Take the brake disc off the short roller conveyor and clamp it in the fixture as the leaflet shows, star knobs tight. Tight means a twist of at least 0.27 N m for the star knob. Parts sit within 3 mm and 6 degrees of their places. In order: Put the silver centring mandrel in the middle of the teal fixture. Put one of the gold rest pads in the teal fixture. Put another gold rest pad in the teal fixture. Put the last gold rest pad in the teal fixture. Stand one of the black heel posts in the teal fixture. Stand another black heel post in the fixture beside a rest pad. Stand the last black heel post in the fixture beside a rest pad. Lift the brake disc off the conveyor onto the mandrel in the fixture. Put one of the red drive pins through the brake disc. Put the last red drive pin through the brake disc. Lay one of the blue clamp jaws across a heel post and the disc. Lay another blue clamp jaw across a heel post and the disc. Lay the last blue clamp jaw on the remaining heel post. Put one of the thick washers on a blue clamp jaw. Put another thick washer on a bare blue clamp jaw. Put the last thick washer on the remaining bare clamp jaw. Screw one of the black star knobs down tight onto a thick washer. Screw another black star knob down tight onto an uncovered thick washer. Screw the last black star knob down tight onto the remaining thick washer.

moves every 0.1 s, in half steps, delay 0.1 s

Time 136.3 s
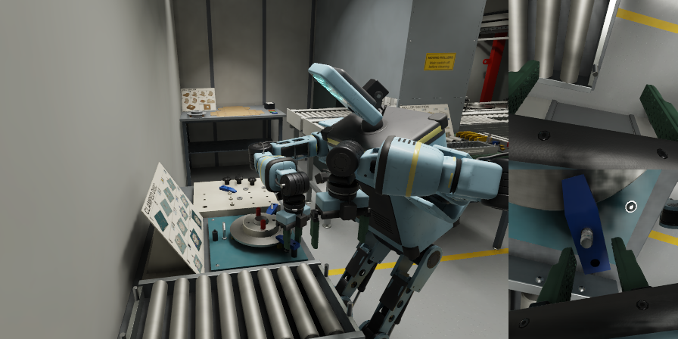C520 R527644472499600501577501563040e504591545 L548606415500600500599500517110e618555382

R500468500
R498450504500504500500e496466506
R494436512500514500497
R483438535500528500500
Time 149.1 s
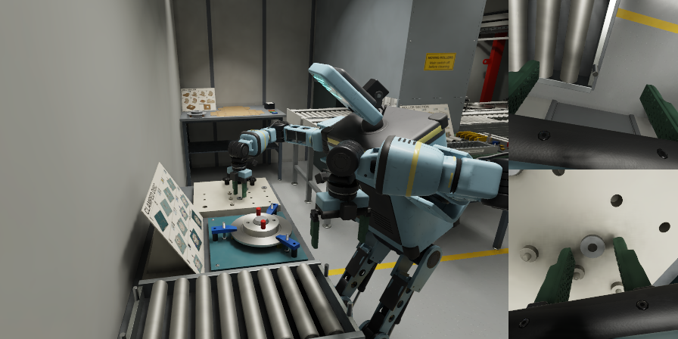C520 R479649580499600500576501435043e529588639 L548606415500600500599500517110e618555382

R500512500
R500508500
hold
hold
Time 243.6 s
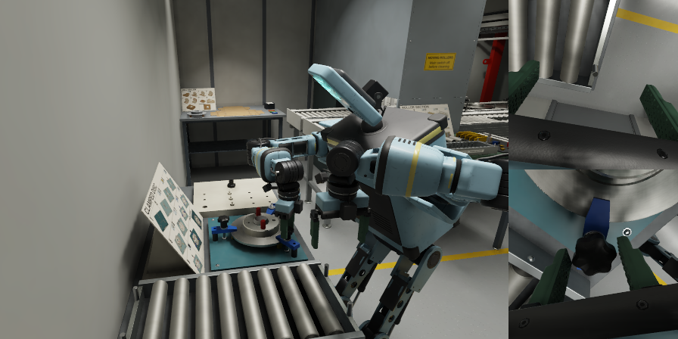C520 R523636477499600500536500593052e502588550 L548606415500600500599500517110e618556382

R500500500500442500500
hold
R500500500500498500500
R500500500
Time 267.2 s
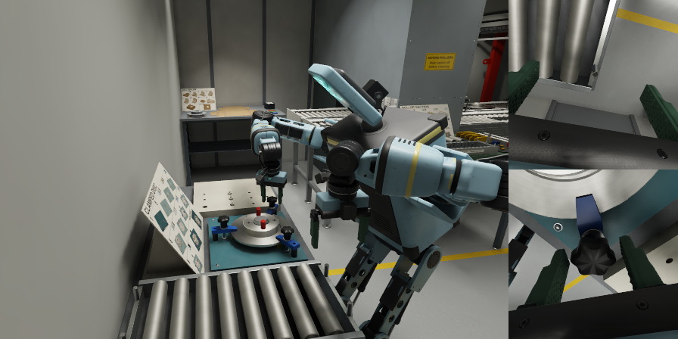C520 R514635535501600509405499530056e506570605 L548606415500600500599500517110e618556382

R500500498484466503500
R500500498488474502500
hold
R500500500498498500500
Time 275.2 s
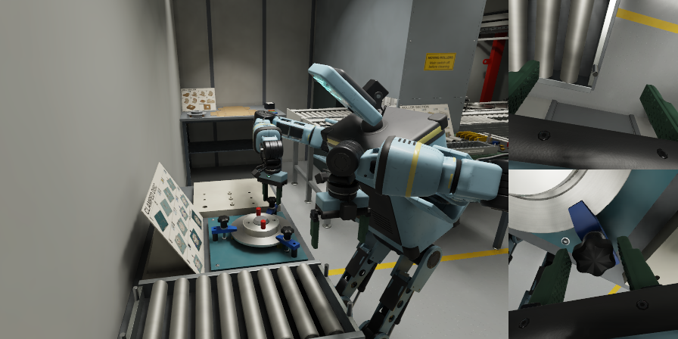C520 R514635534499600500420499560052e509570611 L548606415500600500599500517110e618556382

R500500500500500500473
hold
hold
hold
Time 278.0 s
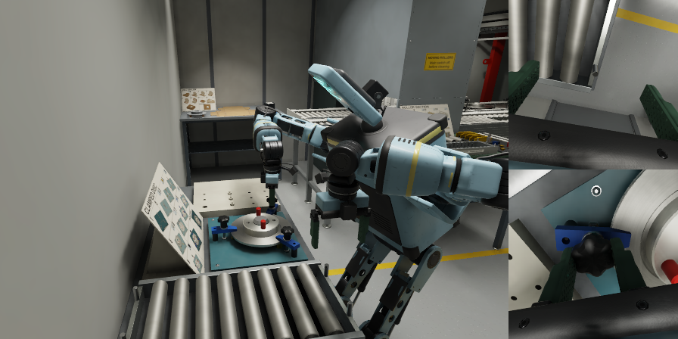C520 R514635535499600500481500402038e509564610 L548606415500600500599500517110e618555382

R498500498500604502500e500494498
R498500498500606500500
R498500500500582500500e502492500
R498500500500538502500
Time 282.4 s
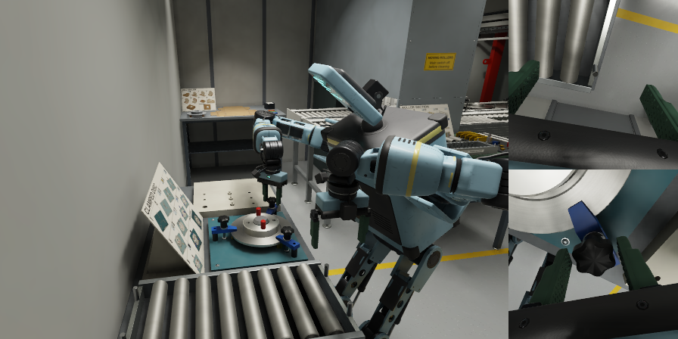C520 R514635534499600499420499560043e509570611 L548606415500600500599500517110e618555382

hold
R500500500500506500500
R500500500500544500500
R500500500500584500500
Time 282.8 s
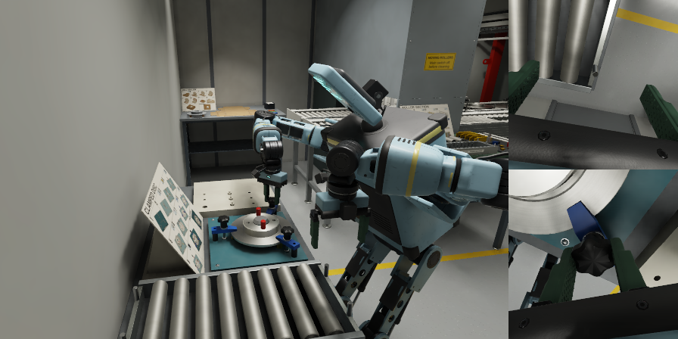C520 R514635534499600500421499562038e509570611 L548606415500600500599500517110e618555382

R502500500500600500500e498496498
R502500500500606500500
R502500498500606500500e498494498
R502500498500604500500
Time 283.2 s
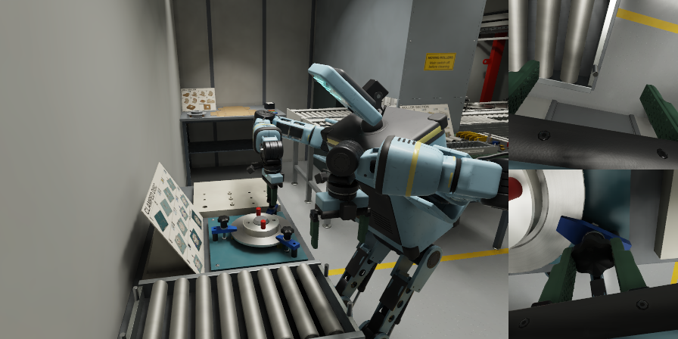C520 R513635535498600500481500598038e509570611 L548606415500600500599500517110e618555382

R502500498498604500500e500494498
R502500498498604500500
R502500498498606500500e502492500 Le502500500
R502500498498606500500
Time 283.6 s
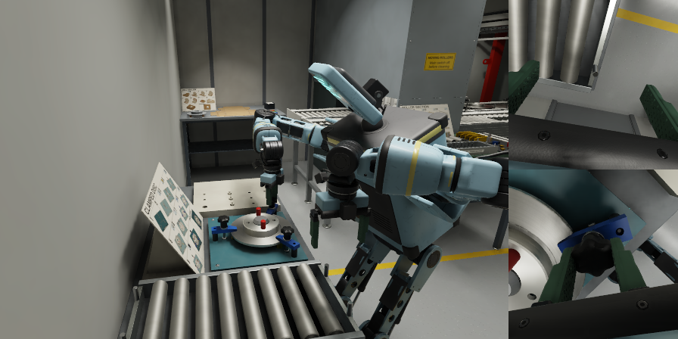C520 R513635535498600500566501575038e509568610 L548606415500600500599500517110e618555382

R502500496498606500500e500496500
R500500496498606500500 Le498506498
R500500496498604500500e502490500
R500500496498604500500
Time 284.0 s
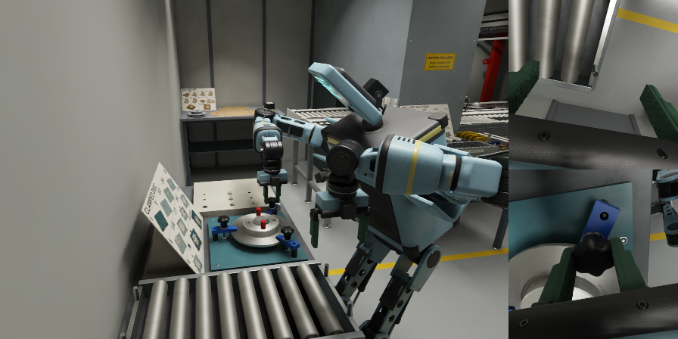C520 R514635535499600501599501514038e509568610 L548606415500600500599500517110e618555382

R500500496498604500500
R500500496498606500500e502492500
R500500496498606502500
R498500496498606502500
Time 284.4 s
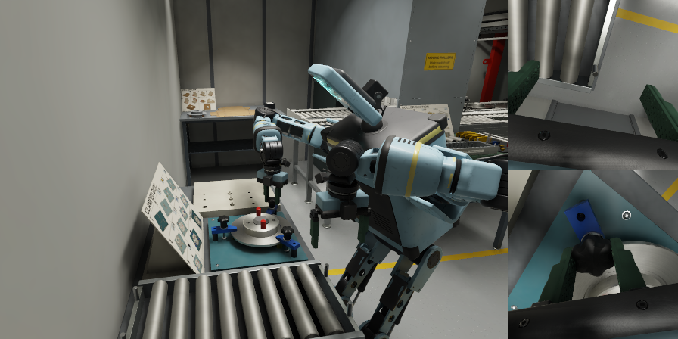C520 R514635535499600501579501439038e509566610 L548606415500600500599500517110e618556382

R498500496498604502500e500496500
R498500498498604502500
R498502498498606502500e504488500
R498502498498606502500
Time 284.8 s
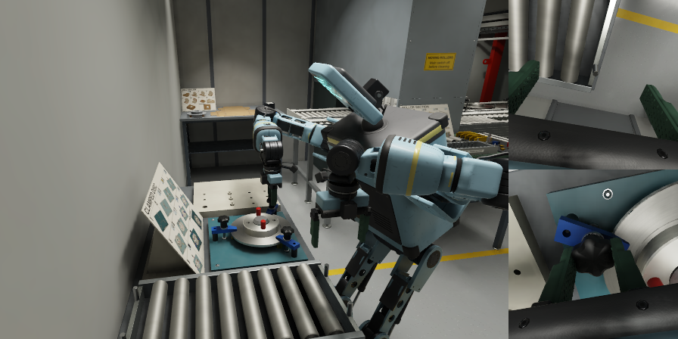C520 R514636535499600500511500401038e509565610 L548605415500600500599500517110e618555382

R498500498500606502500
R498502498500606502500
R498502498500606502500e500490498
R498502500500598502500
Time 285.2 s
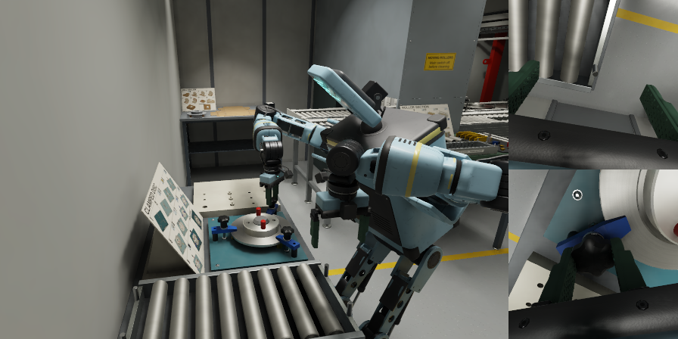C520 R514636534499600500435499424038e510564609 L548606415500600500599500517110e618556382

R498500500500560500500
R498500500500520500500
hold
hold
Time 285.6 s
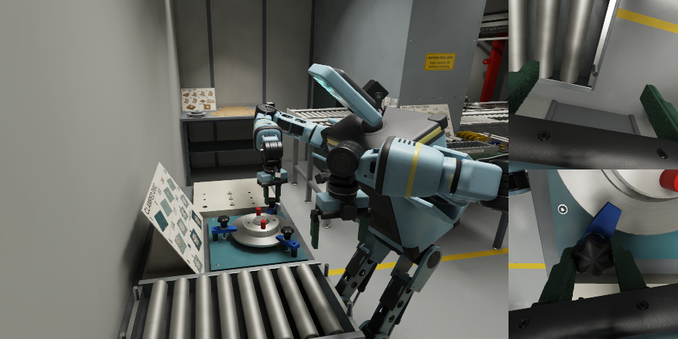C520 R514636534499600500408499461037e510563609 L548606415500600500599500517110e618556382

R498500500500500500514
hold
hold
hold
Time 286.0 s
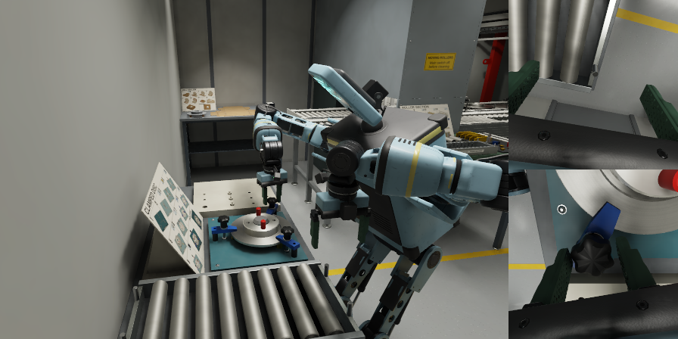C520 R513636534499600500408499462052e510563609 L548606415500600500599500517110e618556382

R502500500500492500500
R502500500500458502500
R500500500500420502500e500500500
R500502500500404500500
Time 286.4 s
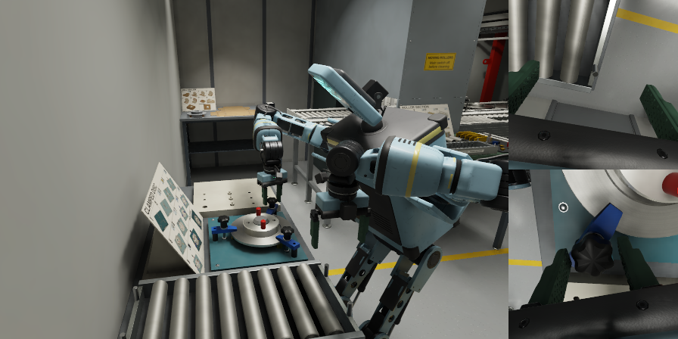C520 R514636534498600500419498442052e510564609 L548606415500600500599500517110e618556382

R500500500500400500500
R500500500500400500500e500504502
R500500500500400500500
R500500500502402500500
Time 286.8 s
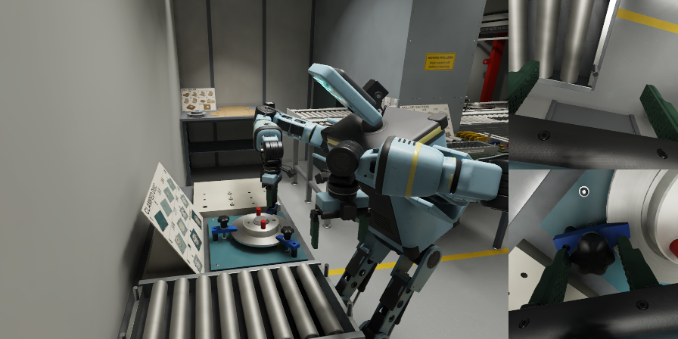C520 R514636534498600499472499404052e510565610 L548606415500600500599500517110e618556382

R500500500502400500500e498502500
R500500500500400500500
R500500500500402500500
R500500500500400500500e500502500
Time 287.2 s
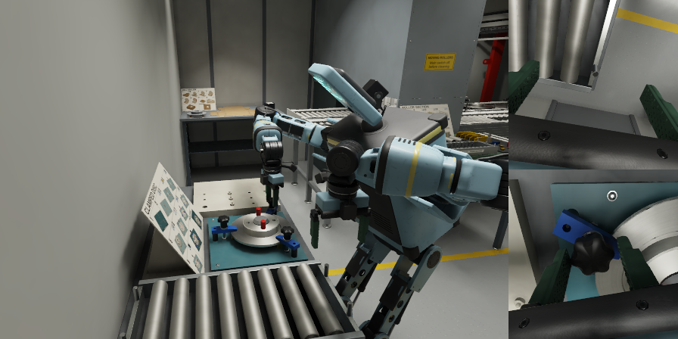C520 R514636534499600500546500411052e509566610 L548606415500600500599500517110e618556382

R500500500500402500500
R500500500500402502500
R500500500500400502500e500502500
R500502500500400500500 Le500498500
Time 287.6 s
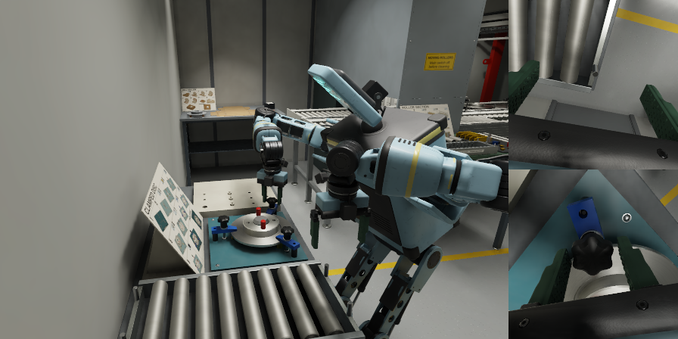C520 R514636534498600499594501467052e509567610 L548606415500600500599500517110e618556382

R500500500500402500500
R500498500500402500500
R500502502502400500500
R498500500500402502500
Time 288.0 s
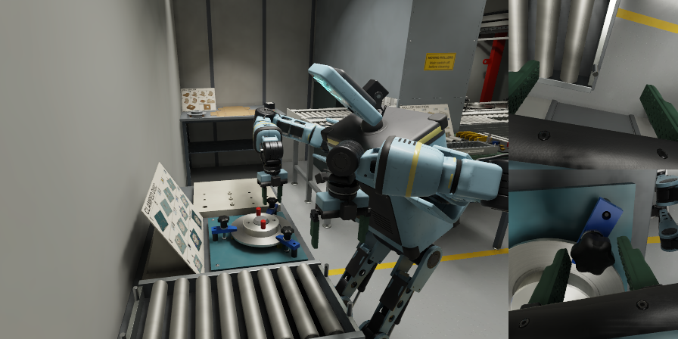C520 R514636534499600499591501542052e509568610 L548606415500600500599500517110e618556382

R500500500500400502500e500502500
R500500500500400500500
R500500498500408500500
R500500500500444500500
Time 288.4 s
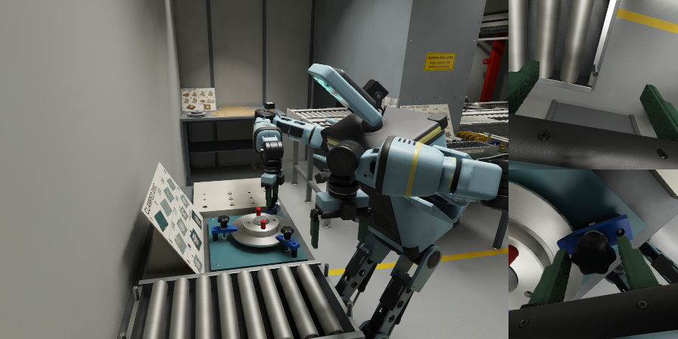C520 R514636534499600500537501593052e509569610 L548606415500600500599500517110e618556382

R500500500500480500500
hold
hold
R500500500500502500473
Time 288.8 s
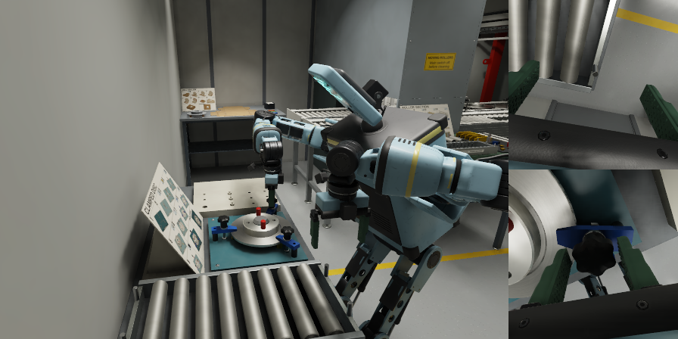C520 R514636534499600500512501599051e509570611 L548606415500600500599500517110e618556382

hold
hold
hold
R500500498500506500500e500494500
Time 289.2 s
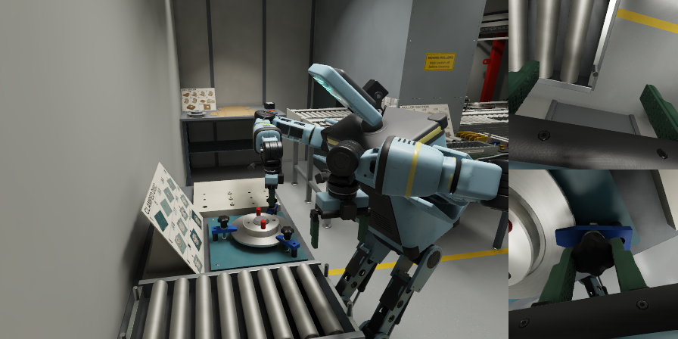C520 R514636535499600500513500599038e509570611 L548606415500600500599500517110e618556382

R500500498500542500500e500492498
R500500498500580500500
R500500498500596500500e500496500
R500500498500598500500
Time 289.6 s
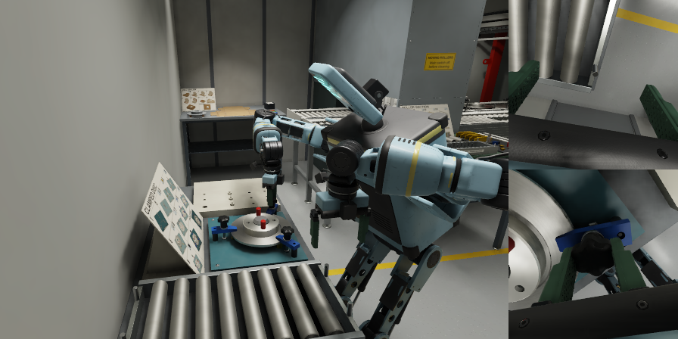C520 R514636535499600500551501586038e509569610 L548606415500600500599500517110e618555382

R500500498500598500500e502492498 Le500502500
R500500498500598500500
R500500498500598500500
R500500498500598500500e500494498
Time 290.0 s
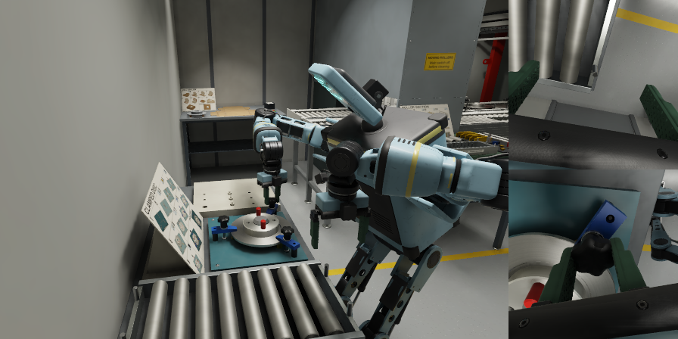C520 R514636535499600500596501528038e509568610 L548606415500600500599500517110e618556382

R500500498500598500500
R500500498500600500500e502490498
R500500498498598500500 Le500504500
R500500498498600500500
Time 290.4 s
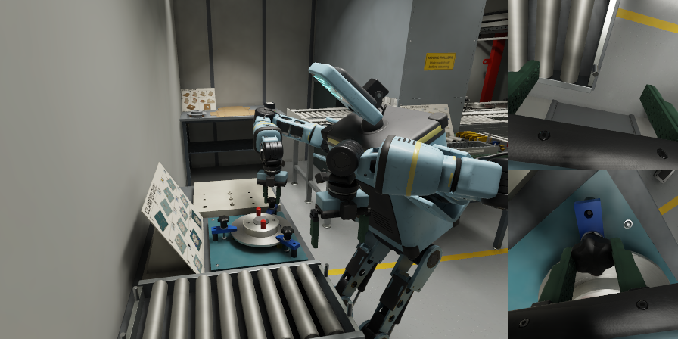C520 R514636535499600500593501464038e509567610 L548606415500600500599500517110e618556382

R500500498498598500500
R500500498498596500500
R500500498498586500500
R500500498498574500500
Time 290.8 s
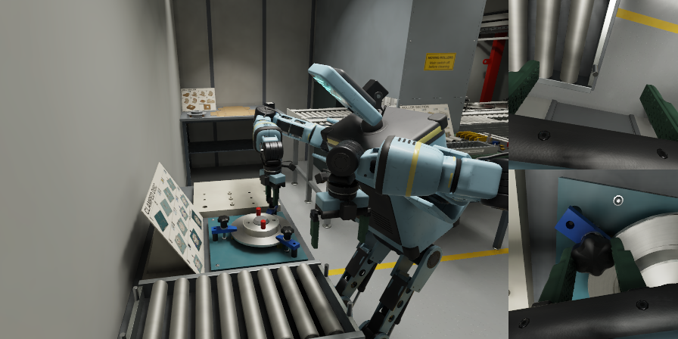C520 R514636535499600500544501410038e509566610 L548606415500600500599500517110e618555382

R500500498498562500500e502494500
R500500498498556500500
R500500498498548500500
R500500498498538500500
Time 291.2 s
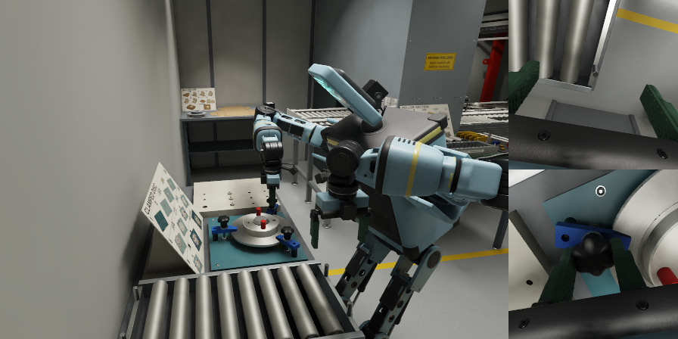C520 R514636535499600500497500400038e509565609 L548606415500600500599500517110e618556382

R500500498498524500500
hold
hold
R500500498500506500519
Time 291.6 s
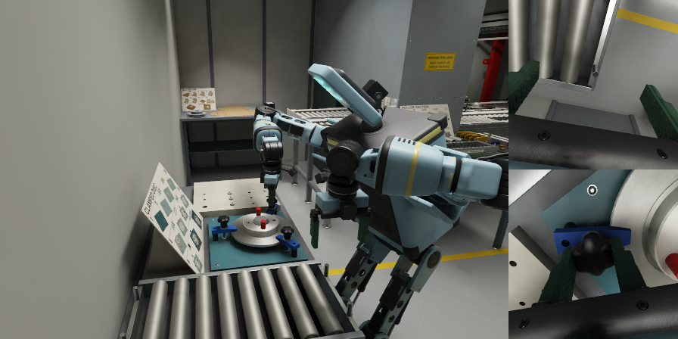C520 R514636535499600500481500402038e509565610 L548606415500600500599500517110e618555382

hold
hold
hold
R500496502
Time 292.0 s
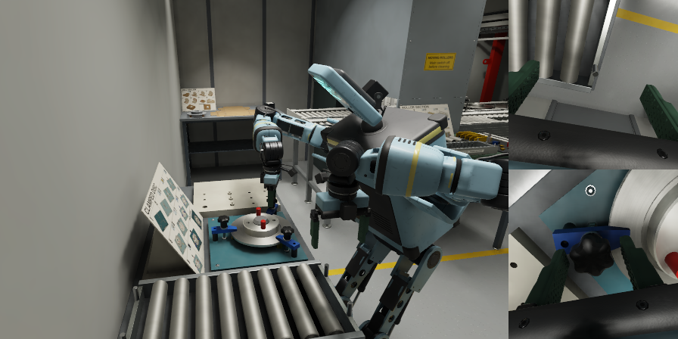C520 R514636534499600500479500402057e509565609 L548606415500600500599500517110e618555382

R502478502
R502456502
R500434504e515472513
R494420510e521466519
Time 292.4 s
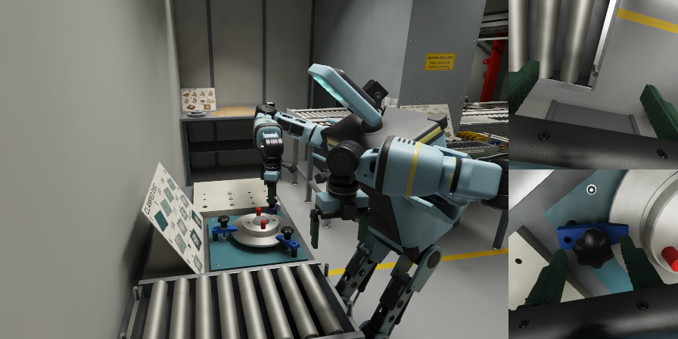C520 R514629535499600500478500402057e511561611 L548606415500600500599500517110e618555382

R483422533e529478539
R472432557
R463458575
R457482586
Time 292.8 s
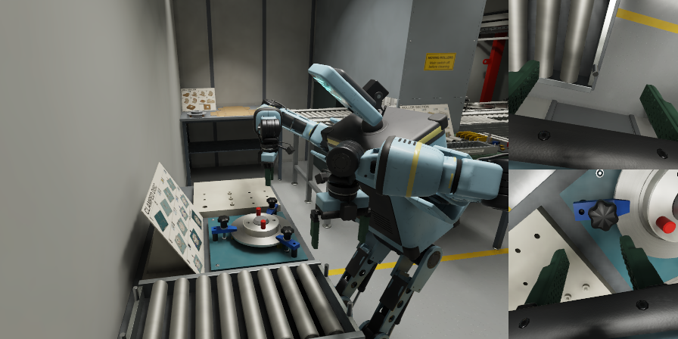C520 R511614542499600500478499402057e517559619 L548606415500600500599500517110e618555382

R459492582500500500500
R467494567
R474498549
R481498533
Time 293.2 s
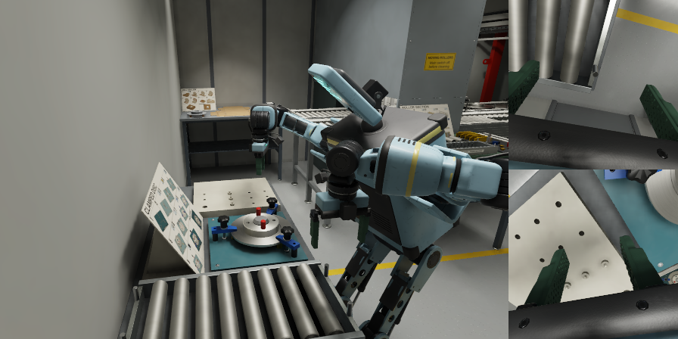C520 R502611561499600499478499402057e526568634 L548606415500600500599500517110e618555382

R491500516
hold
hold
hold
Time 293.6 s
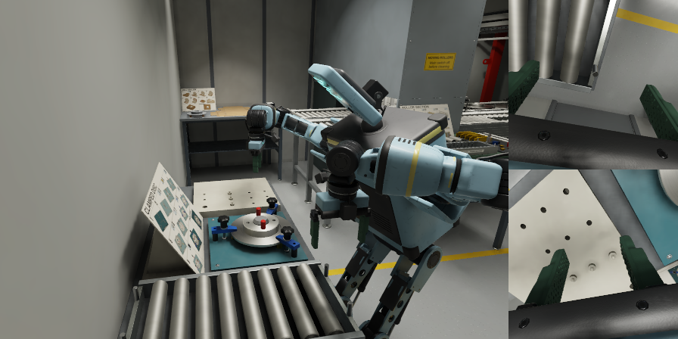C520 R500611564499600499478499402057e527569635 L548606415500600500599500517110e618555382

hold
hold
hold
hold
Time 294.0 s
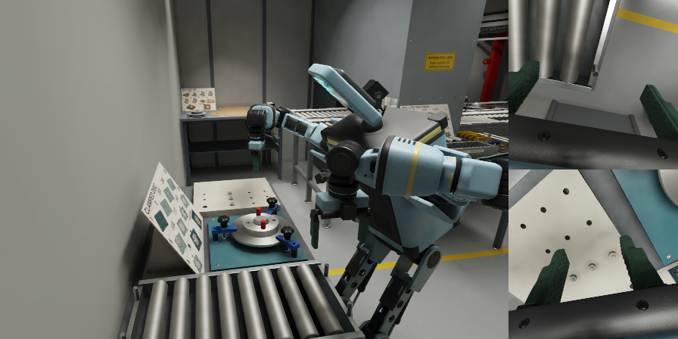C520 R500611564499600500478499402057e527569635 L548606415500600500599500517110e618555382

hold
hold
hold
hold
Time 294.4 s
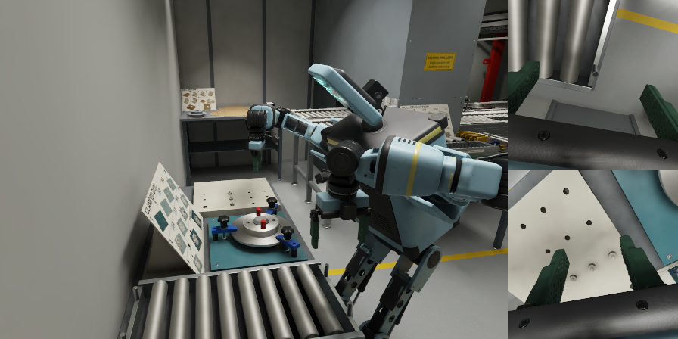C520 R500611564499600500478499402057e527569635 L548606415500600500599500517110e618555382

done
